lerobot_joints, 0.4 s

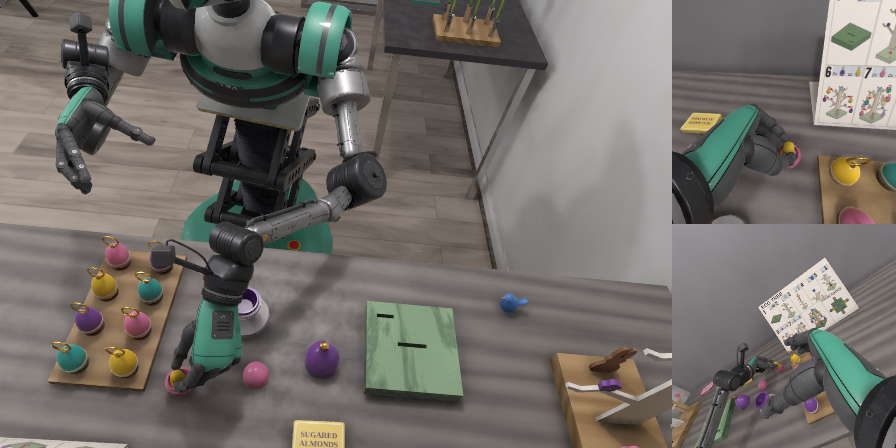R joints 52 23 -19 137 30 -79 97, 537 -32 250, 36 87 -33, 93 -37 2, 96, tips 15 -12 123, 21 106 124, 4 106 125, -13 107 122, -28 104 102. L joints 77 26 -42 77 31 -68 76, 772 141 63, 30 -48 -82, -84 -54 1, 9, tips 15 -29 125, 16 -63 126, 6 -44 64, -10 -41 58, -22 -41 52. Torso joints 116. Camera 979 367 750, -63 -7 -77, -21 97 9
{"right_j1.pos": 52.2, "right_j2.pos": 23.3, "right_j3.pos": -19.0, "right_j4.pos": 137.1, "right_j5.pos": 29.6, "right_j6.pos": -79.0, "right_j7.pos": 97.1, "right_grip.pos": 100, "right_thumb_x.pos": 14.9, "right_thumb_y.pos": -12.0, "right_thumb_z.pos": 123.1, "right_index_x.pos": 21.1, "right_index_y.pos": 105.6, "right_index_z.pos": 124.2, "right_middle_x.pos": 3.9, "right_middle_y.pos": 106.3, "right_middle_z.pos": 125.3, "right_ring_x.pos": -12.5, "right_ring_y.pos": 106.7, "right_ring_z.pos": 121.6, "right_little_x.pos": -28.1, "right_little_y.pos": 104.4, "right_little_z.pos": 102.2, "left_j1.pos": 76.6, "left_j2.pos": 25.8, "left_j3.pos": -41.7, "left_j4.pos": 76.8, "left_j5.pos": 31.0, "left_j6.pos": -67.8, "left_j7.pos": 76.0, "left_grip.pos": 10, "left_thumb_x.pos": 15.0, "left_thumb_y.pos": -29.2, "left_thumb_z.pos": 124.6, "left_index_x.pos": 15.6, "left_index_y.pos": -62.7, "left_index_z.pos": 126.1, "left_middle_x.pos": 6.3, "left_middle_y.pos": -44.2, "left_middle_z.pos": 64.4, "left_ring_x.pos": -10.3, "left_ring_y.pos": -40.9, "left_ring_z.pos": 57.8, "left_little_x.pos": -21.6, "left_little_y.pos": -41.2, "left_little_z.pos": 52.3, "t1.pos": 115.7}

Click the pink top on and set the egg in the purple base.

{"right_j1.pos": 52.2, "right_j2.pos": 23.3, "right_j3.pos": -19.0, "right_j4.pos": 137.1, "right_j5.pos": 29.7, "right_j6.pos": -79.0, "right_j7.pos": 97.1, "right_grip.pos": 100, "right_thumb_x.pos": 14.9, "right_thumb_y.pos": -12.0, "right_thumb_z.pos": 123.1, "right_index_x.pos": 21.1, "right_index_y.pos": 105.6, "right_index_z.pos": 124.2, "right_middle_x.pos": 3.9, "right_middle_y.pos": 106.3, "right_middle_z.pos": 125.3, "right_ring_x.pos": -12.6, "right_ring_y.pos": 106.7, "right_ring_z.pos": 121.6, "right_little_x.pos": -28.1, "right_little_y.pos": 104.3, "right_little_z.pos": 102.2, "left_j1.pos": 76.7, "left_j2.pos": 33.8, "left_j3.pos": -35.8, "left_j4.pos": 75.7, "left_j5.pos": 49.9, "left_j6.pos": -66.1, "left_j7.pos": 51.4, "left_grip.pos": 36, "left_thumb_x.pos": 14.9, "left_thumb_y.pos": -10.2, "left_thumb_z.pos": 124.7, "left_index_x.pos": 15.0, "left_index_y.pos": -82.5, "left_index_z.pos": 126.0, "left_middle_x.pos": 6.3, "left_middle_y.pos": -43.2, "left_middle_z.pos": 71.7, "left_ring_x.pos": -10.2, "left_ring_y.pos": -41.3, "left_ring_z.pos": 62.4, "left_little_x.pos": -21.2, "left_little_y.pos": -40.1, "left_little_z.pos": 56.8, "t1.pos": 115.7}
